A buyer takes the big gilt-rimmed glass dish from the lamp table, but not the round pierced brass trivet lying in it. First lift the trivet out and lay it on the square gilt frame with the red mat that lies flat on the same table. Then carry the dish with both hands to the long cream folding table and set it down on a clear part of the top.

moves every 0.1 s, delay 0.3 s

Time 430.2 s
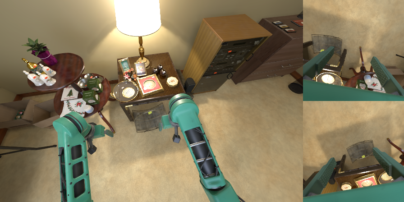C561 R525637286500600500402500481104e563606205 L429649275500600500402500481104e448606185

hold
B505501503
B518505510
B532510518
B541513523
B541513522
B531509517
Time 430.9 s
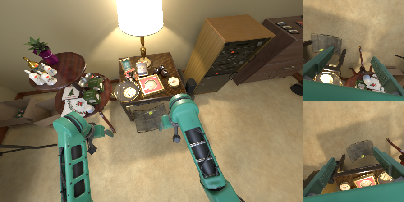C561 R526637285500600500402500481104e563606204 L430649275500600500402500481104e449606184

B514504508
hold
hold
hold
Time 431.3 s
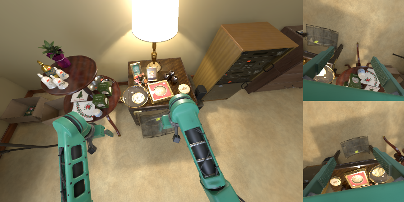C561 R525637286500600500402500481104e563607204 L429649276500600500402500481104e449606184

hold
hold
hold
hold
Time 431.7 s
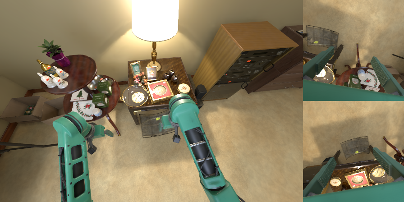C561 R525637286500600500402500481104e563606205 L429649275500600500402500481104e448606185

hold
hold
R500503500e500503500 L500503500e500503500
R500508500e500508500 L500508500e500508500
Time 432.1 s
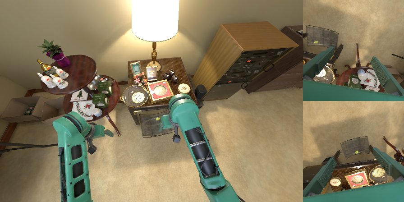C561 R525637286500600500402500481104e563606205 L429649275500600500402500481104e448606185

R500512500e500512500 L500512500e500512500
R500516500e500516500 L500516500e500516500
R500520500e500520500 L500520500e500520500
R500523500e500523500 L500523500e500523500
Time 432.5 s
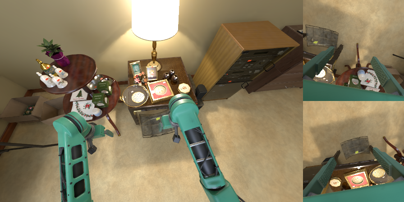C561 R525638286500600500402500481104e563606205 L429649275500600500402500481104e448606185

R500526500e500525499 L500526500e500524499
R500527500e500525499 L500527500e500524499
R500525500e500524499 L500525500e500524499
R500523500e500523500 L500524500e500524500
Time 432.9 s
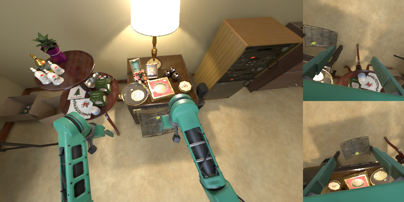C561 R525638286500600500402500481104e563605205 L429650275500600500402500481104e448605185

R500522500e500523500 L500522500e500523500
R500522500e500523500 L500522500e500523500
R500522500e500523500 L500522500e500522500
R500523500e500522500 L500522500e500522500
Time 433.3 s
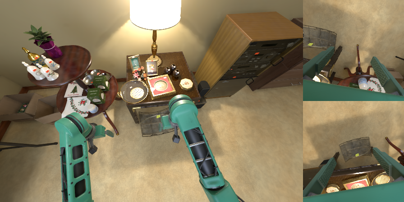C561 R525639286500600500402500481104e563606205 L429651275500600500402500481104e448606185

R500523500e500522500 L500522500e500522500
R500521500e500521500 L500521500e500522500
R500521500e500522500 L500522500e500522500
R500522500e500522500 L500522500e500522500
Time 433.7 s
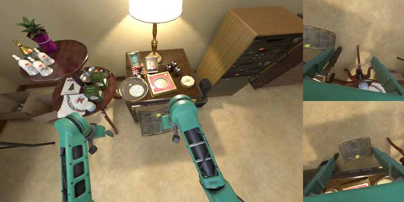C561 R525639286500600500402500481104e563606205 L429651275500600500402500481104e448606185

R500521500e500521500 L500521500e500521500
R500521500e500521500 L500520500e500521500
R500521500e500522500 L500521500e500521500
R500522500e500522500 L500522500e500522500
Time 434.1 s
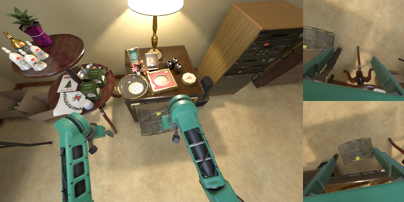C561 R525639286500600500402500481104e563606205 L429651275500600500402500481104e448606185

R500521500e500521500 L500521500e500521500
R500522500e500521500 L500522500e500521500
R500520500e500520500 L500520500e500521500
R500520500e500520500 L500520500e500521500
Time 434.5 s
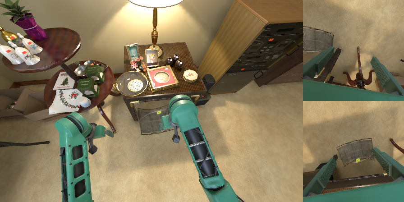C561 R525639286500600500402500481104e563606205 L429651275500600500402500481104e448606185

R500521500e500521500 L500520501e500521500
R500521500e500521500 L500521500e500521500
R500520500e500521500 L500520500e500520500
R500518500e500519500 L500519500e500519500
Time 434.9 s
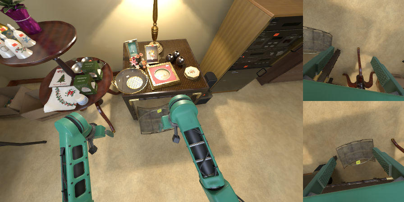C561 R525639286500600500402500481104e563607205 L429651275500600500402500481104e448607185

R500515500e500516500 L500515500e500517500
R500511500e500513501 L500510500e500514501
R500506500e500508501 L500506500e500508501
hold
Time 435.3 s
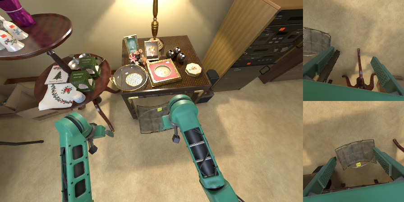C561 R525639286500600500402500481104e563606205 L429651275500600500402500481104e448606185

hold
hold
hold
R493495507500505508460 L500496506501506502460
R486489515501510516460 L501491513502513503460
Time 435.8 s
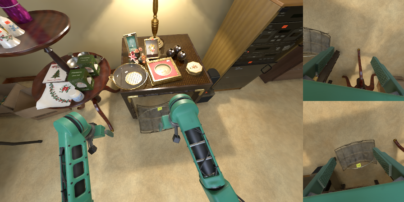C561 R525638286500600500402500481104e563607205 L429650275500600500402500481104e448607185

R484485521502512520460 L502487520504520505460
R483484523502512521500 L502485524505525507500e500500511
R482483524501513522500e500504505 L502483525505528507460e500501512
R480481526501514524460e502505507 L503483525505529508460e500500507
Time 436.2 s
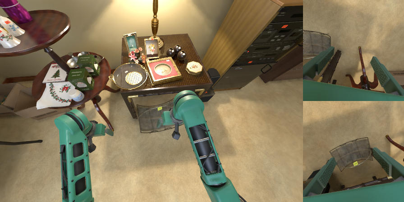C561 R521635290485599502402485491104e563607207 L429647279497600502400497494101e448606187

R479478531502515526460 L503482526505529508460
R479477535503516529460 L503483526505530508460
R478474539503518531460 L503482527506530508460
R478474542502519534460 L504484527505530508460
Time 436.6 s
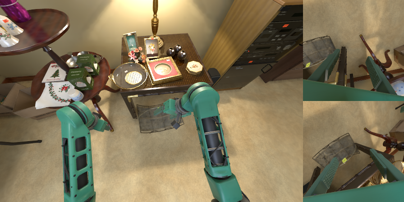C561 R513625301454588509412453509083e563607210 L431638290489599513407485535066e448604191

R478473545502521536460 L504484527505530509460
R479473548502522538460 L504484528505529509465
R481475550501523539460 L504486529504529510500
R484478550500525539467 L504487530503529511500
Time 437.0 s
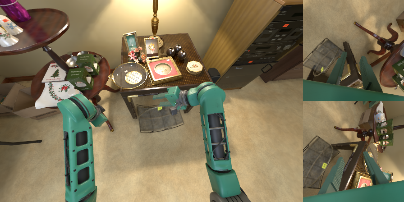C561 R504614318424558528448419526047e564611213 L432631301486596526434471570030e449602196

R486482550498527538500 L504488530503529512500e501491513
R488488548496529535500 L505490530503528512500
R489495546492530532500 L505491530502527513500
R491501542489529528500 L504493530502526513500
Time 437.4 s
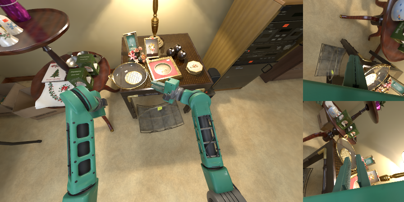C561 R496604339419512557510406534011e564616212 L434625314485592537475460588000e449601201

R493502529490521520500 L503495523502520510500
R495502516492513511500 L502497514501513507500
R497505509493509507500 L503499508501509505500
R497504507493508506500 L503500508501508505500
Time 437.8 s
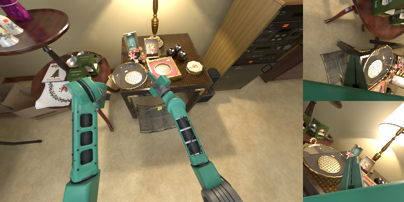C561 R493602357444492583556423531000e560616216 L436622325485588544514457589000e449597208

R496504508493508506500 L501499509501507505500
R497502510494508506500e492469509 L500498510501507504500
R498504510493508506500e491484509 L501499511500509505500
R498507509490508506500 L502499512500510506500
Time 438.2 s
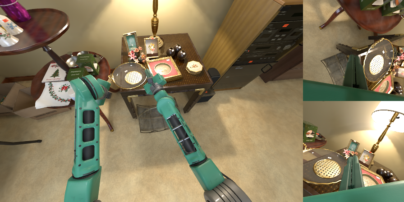C561 R491603363460495592572437528000e556601219 L437621331484586548534459584000e449597211

R497509509488508506500e490486510 L502499512501510507500
R497508509488508506500e490492510 L502500512501510507500
R495509508488508506500e489489511 L502498513501511507500e501500503
R495508509485510508500e487487514 L502497518501515510500
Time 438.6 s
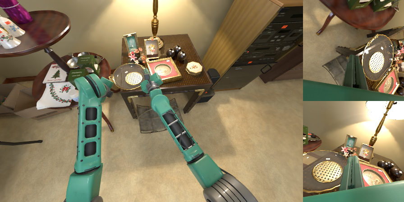C561 R490606367472504596581447526000e553592223 L438622336484585551548462579000e450596213

R495515510478512510500e484488519 L503501524501521514500
R493516508474511510500e484487522 L505498530501525517500
R493514505473509510500e485490522 L506498532501526518500e501496509
R494515500474507509500 L507498531502525517500e501492515
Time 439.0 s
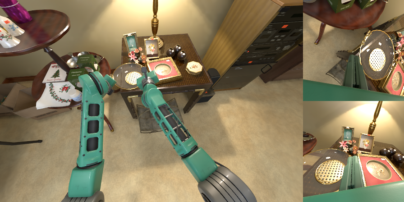C561 R489610371484522596590463523000e548587229 L438621342483582555568469566000e450596216

R495513496475505508500 L506499528501522515500
R496512494476505508500 L505498523501518512500
R497512493477504508500 L503501517501514509500
R498506493484502505500 L502499510501508505500
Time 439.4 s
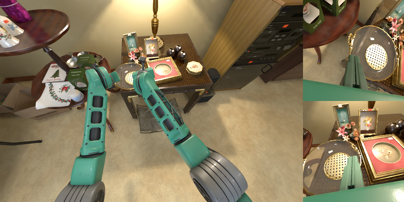C561 R486616372490554583596485522000e542582238 L441620355485577563593489535000e450593222

R499503496492501502500 L501500504501503502500
hold
hold
L500500500
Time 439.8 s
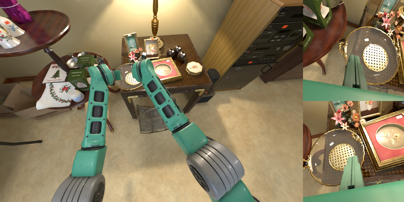C561 R484620370487574566598500519000e539577245 L442620362487574566598500519000e450591227

R499506505e498507504 L500506505e500499500
R497513510 L501513510
R495519514 L501519515
R494520518 L501521519
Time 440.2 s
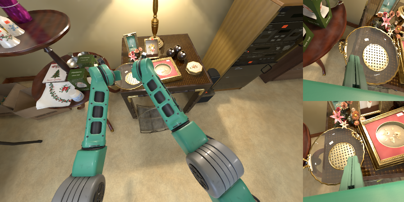C561 R484621370487574566598500519000e539576246 L442621362487574566598500519000e450591227

R494524518 L501524519
R494523516 L501522518
R495518512 L501518514
R497512509 L501513509
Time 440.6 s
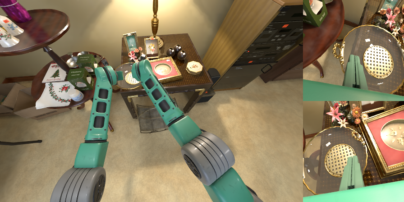C561 R483627376488575565598500519000e536577251 L443627368487574566598500519000e451589232

R498506505 L500506504
L500502501
hold
hold
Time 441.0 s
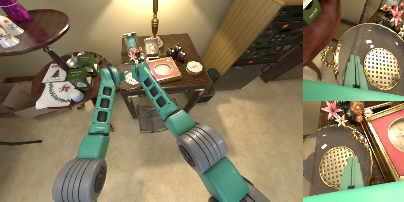C561 R481635382488574566598500519000e534576257 L443635374487574566598500519000e451587238

R496504502 L496502501
R492507505e495502506 L492503502e498499501
R492507505 L491503503499500500500
R494506503 L494500502
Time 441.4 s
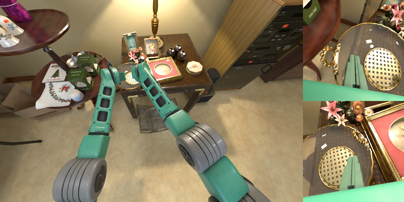C561 R480636382488574566598500519000e533576258 L443636374487574566598500519000e451587238

R498506501
R500508500 L501501500
R495506498
R489502498 L500500500
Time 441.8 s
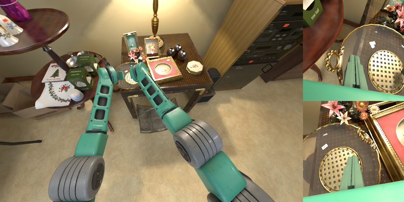C561 R477638383487574566598500519000e531576260 L440636375487575565598500519000e450585239

R486502497
R487502496
R495497497
R506493499 L502501500
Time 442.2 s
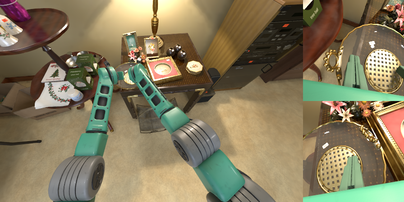C561 R475639383488574566598500519000e530576261 L440636375487575565598500519000e450585239

R517493502 L504503501
R522498504 L505504502
R519503503 L504506501
R512505502 L503507501
